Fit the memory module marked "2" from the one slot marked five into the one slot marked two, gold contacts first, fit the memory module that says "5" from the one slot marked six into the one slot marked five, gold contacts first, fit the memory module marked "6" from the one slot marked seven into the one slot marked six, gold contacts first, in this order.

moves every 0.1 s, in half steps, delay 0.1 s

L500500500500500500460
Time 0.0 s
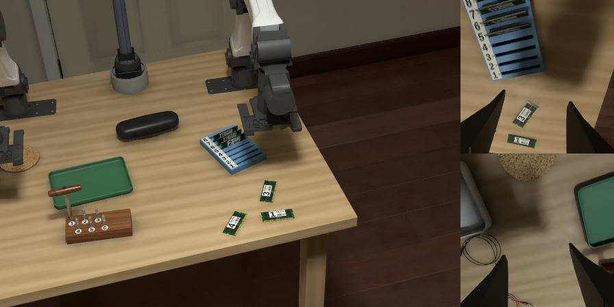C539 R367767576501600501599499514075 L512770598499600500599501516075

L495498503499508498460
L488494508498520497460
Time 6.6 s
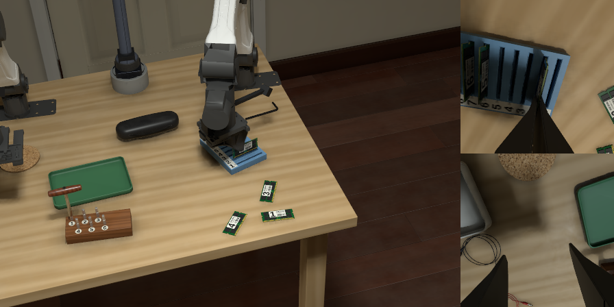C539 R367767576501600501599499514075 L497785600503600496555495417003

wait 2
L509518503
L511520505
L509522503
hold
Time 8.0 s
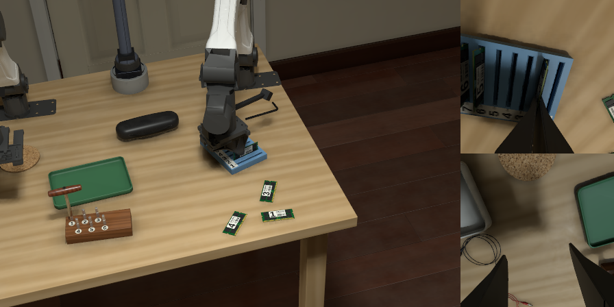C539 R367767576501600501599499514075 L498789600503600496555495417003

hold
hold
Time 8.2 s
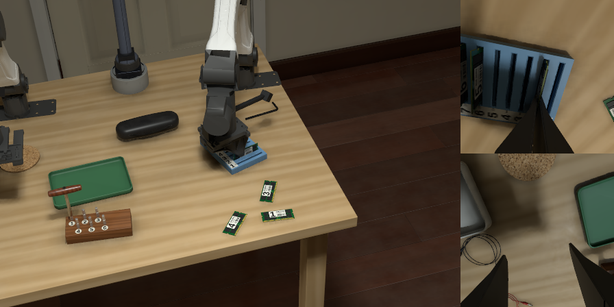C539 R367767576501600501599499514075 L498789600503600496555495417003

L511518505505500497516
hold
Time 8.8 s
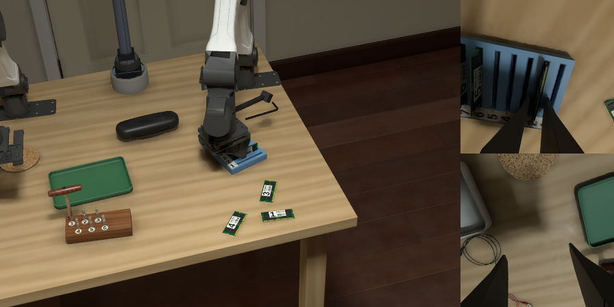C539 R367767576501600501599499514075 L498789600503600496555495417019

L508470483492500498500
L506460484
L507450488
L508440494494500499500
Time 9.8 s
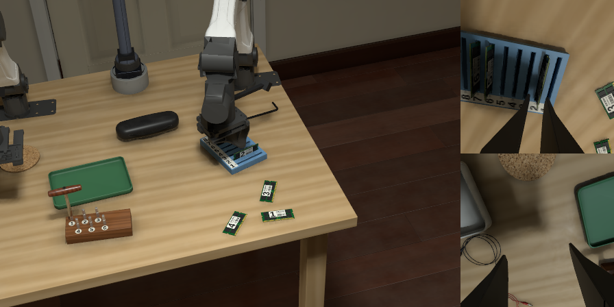C539 R367767576501600501599499514075 L496781601502600494555494417019

L455508580498492501500
L463510560496492501500
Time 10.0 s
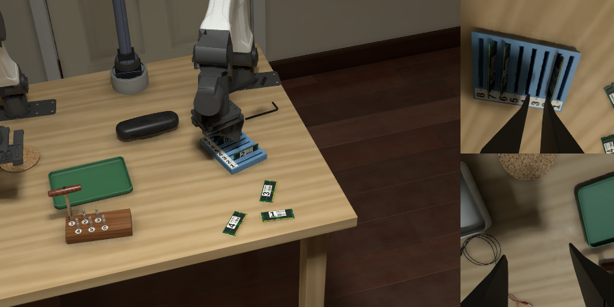C539 R367767576501600501599499514075 L492780608502600495554494416019

L473508535
L481506515491496501500
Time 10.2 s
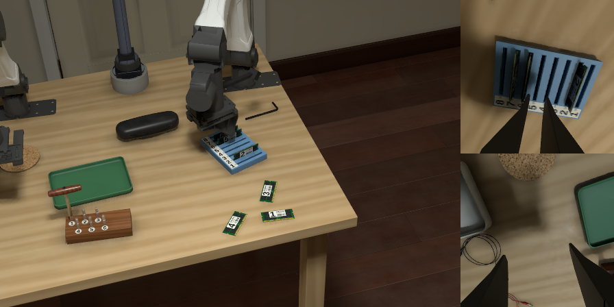C539 R367767576501600501599499514075 L490781612502600496555495416019

L489504505493498500500
L496502501
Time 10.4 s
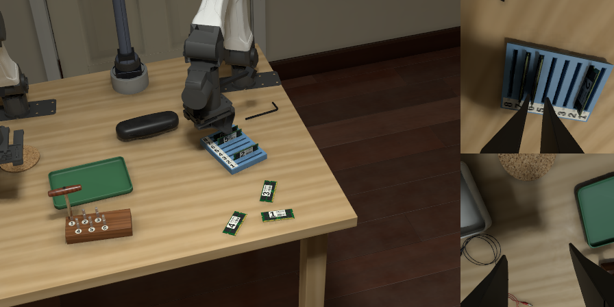C539 R367767576501600501599499514075 L488781614502600495555495417019

L498498501
hold
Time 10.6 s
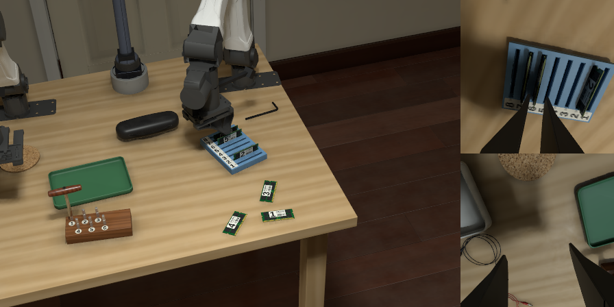C539 R367767576501600501599499514075 L488782614502600495556495417019

hold
hold
L496516505503500501495
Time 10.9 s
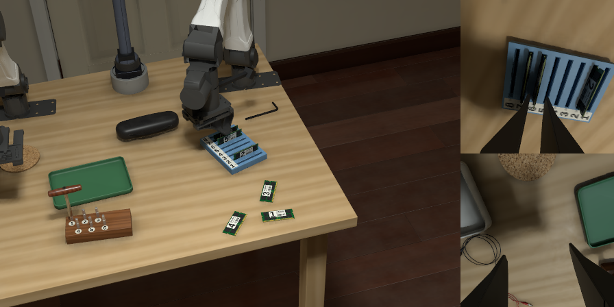C539 R367767576501600501599499514075 L488782614502600494556494417019

L493534507506500501500
L492546506
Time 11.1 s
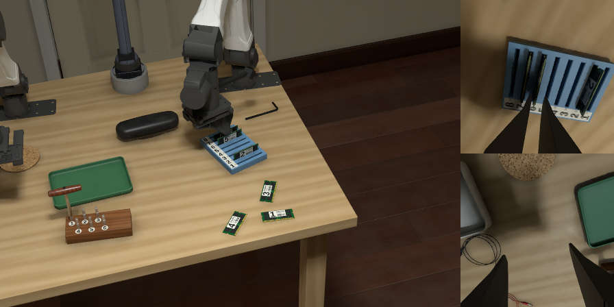C539 R367767576501600501599499514075 L488782614501600494555495417014

L491554504
L489554502
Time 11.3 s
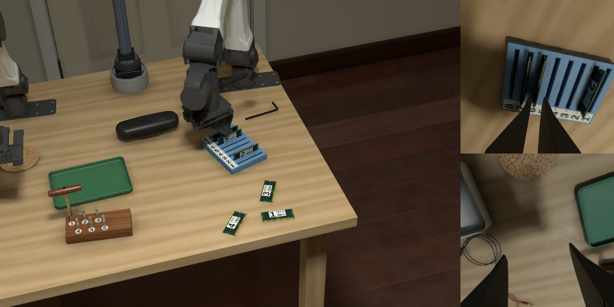C539 R367767576501600501599499514075 L488784614501600495555495417014

L489544502
L489532502
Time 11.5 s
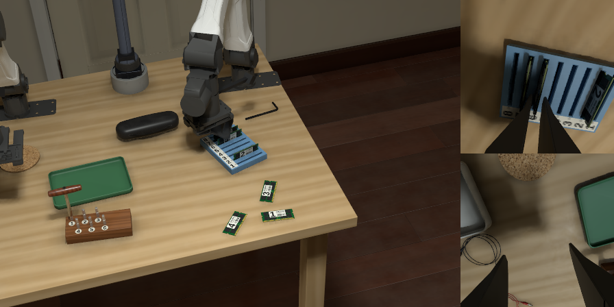C539 R367767576501600501599499514075 L487788615502600497555496417014

L490522507502500503500
L494516509504500502500
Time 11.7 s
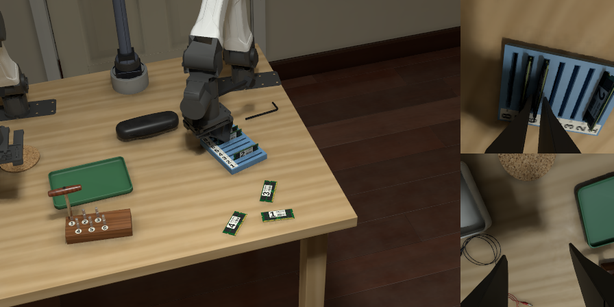C539 R367767576501600501599499514075 L487789614502600496555496417014

L494514509
hold
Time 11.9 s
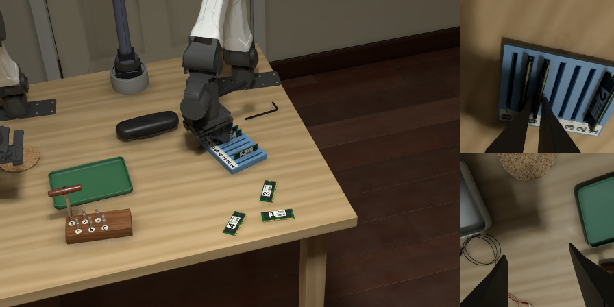C539 R367767576501600501599499514075 L487789614501600496555496417014

hold
L494512509506500501486
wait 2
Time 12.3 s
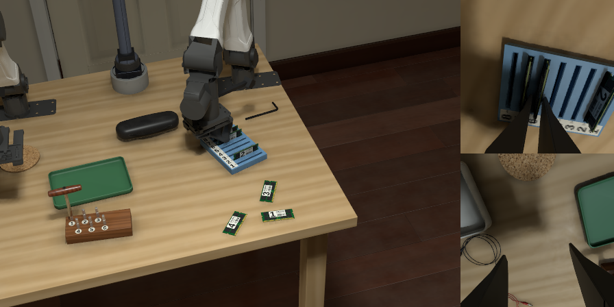C539 R367767576501600501599499514075 L487789614501600496555496417003

hold
hold
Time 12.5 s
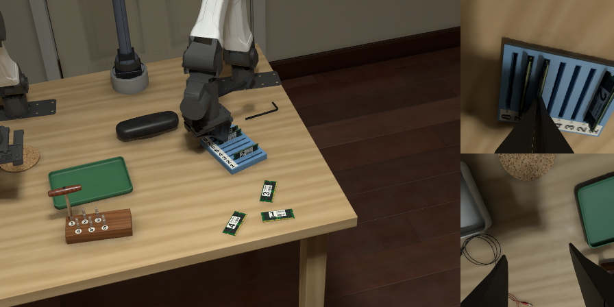C539 R367767576501600501599499514075 L487789614501600496555496417003

hold
L494496499498500501500
L496480491493500500500
L498472489
L496466491
L496458491
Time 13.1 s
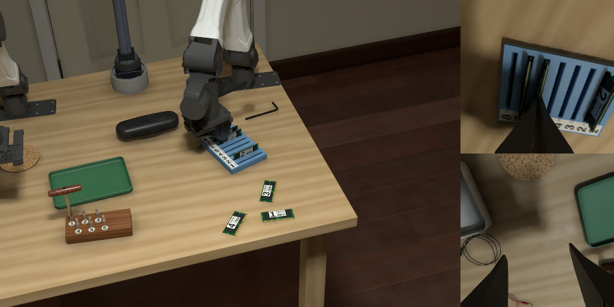C539 R367767576501600501599499514075 L487789614502600496555496417003

L497452492494500499500
L506456491499500498500
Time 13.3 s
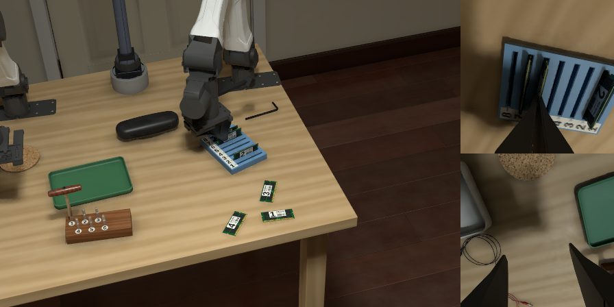C539 R367767576501600501599499514075 L487787614502600496555496417003

L517466489503500498500
L521474481505500497500
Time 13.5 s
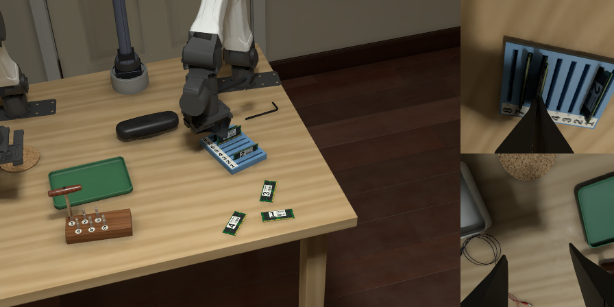C539 R367767576501600501599499514075 L487785614502600496555495417003

L525480476
L523488477
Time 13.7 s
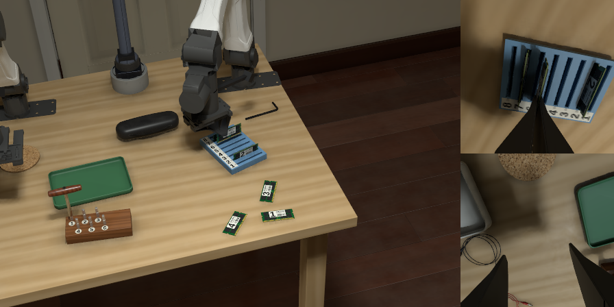C539 R367767576501600501599499514075 L488783613502600495556495417003

L519500482
L513514491503502498500
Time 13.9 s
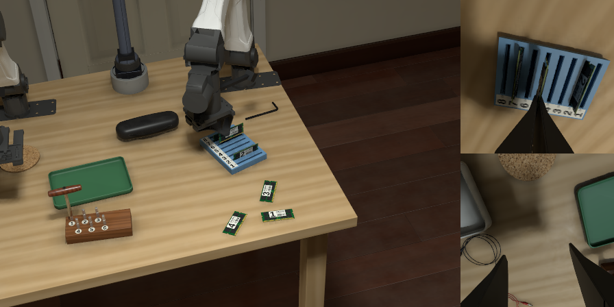C539 R367767576501600501599499514075 L490782611502600496556496417003

L511524498
L510524501
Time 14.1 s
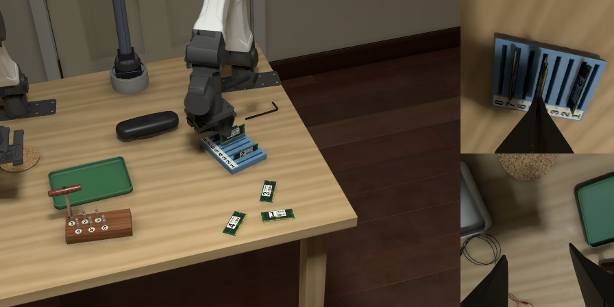C539 R367767576501600501599499514075 L490783610502600497556496417003

L509524503
L509522506503500498500
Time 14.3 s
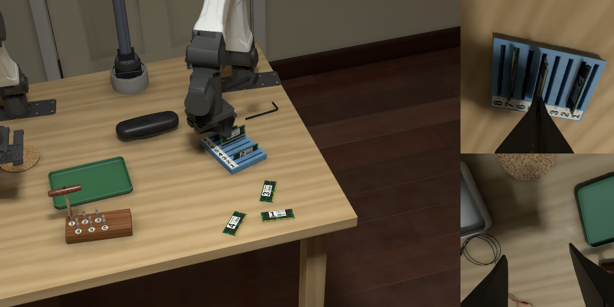C539 R367767576501600501599499514075 L490783610502600496556496417003

hold
hold
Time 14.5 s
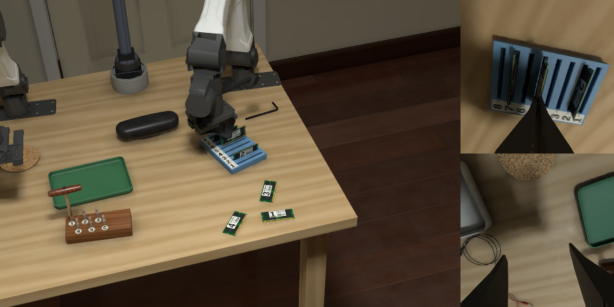C539 R367767576501600501599499514075 L490784611502600497556496417003

hold
L506516501
L506520501
L504524499501500497500
L504526499
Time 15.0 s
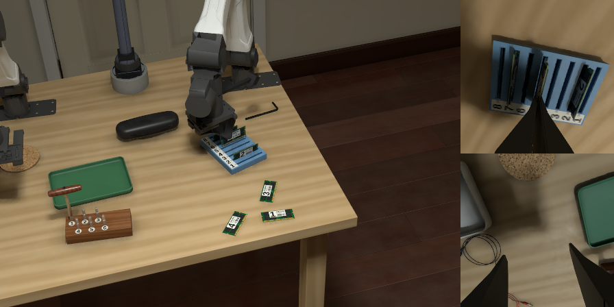C539 R367767576501600501599499514075 L490784611502600496556496417003

L506528501
L507526503
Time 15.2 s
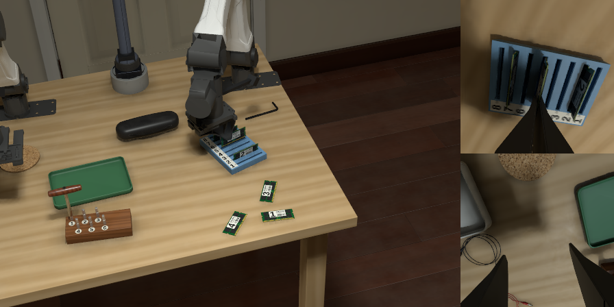C539 R367767576501600501599499514075 L490785611502600496556496417003

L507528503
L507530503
